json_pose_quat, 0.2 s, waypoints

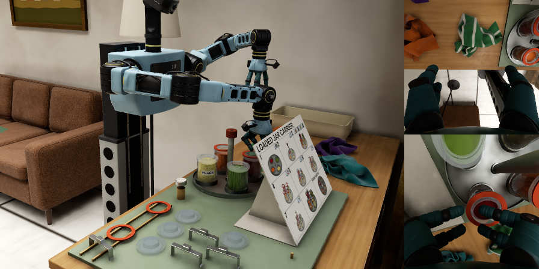R 505 46 131, 0 -1 -100, -94 34 0, 19, tips 19 -18 109, 19 18 109, -19 17 109, -19 -17 109. L 364 325 309, 0 0 -100, 0 -100 0, 112, tips 19 66 131, 19 -66 131, -19 -66 131, -19 66 131. Base. Camera 973 -1160 611, -48 82 -31, 86 52 3
{"right": {"position": [0.505, 0.046, 0.131], "rotation": [0.001, 0.576, -0.817, 0.004], "gripper": 0.019, "thumb": [0.019, -0.018, 0.109], "index": [0.019, 0.018, 0.109], "middle": [-0.019, 0.017, 0.109], "ring": [-0.019, -0.017, 0.109]}, "left": {"position": [0.364, 0.325, 0.309], "rotation": [0.001, 1.000, 0.000, -0.001], "gripper": 0.112, "thumb": [0.019, 0.066, 0.131], "index": [0.019, -0.066, 0.131], "middle": [-0.019, -0.066, 0.131], "ring": [-0.019, 0.066, 0.131]}, "base": [0.000, 0.000, 0.000]}

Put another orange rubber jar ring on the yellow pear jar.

{"right": {"position": [0.502, 0.032, 0.191], "rotation": [0.004, 0.573, -0.819, -0.001], "gripper": 0.023, "thumb": [0.019, -0.020, 0.109], "index": [0.019, 0.020, 0.109], "middle": [-0.019, 0.019, 0.109], "ring": [-0.019, -0.019, 0.109]}, "left": {"position": [0.363, 0.325, 0.309]}}
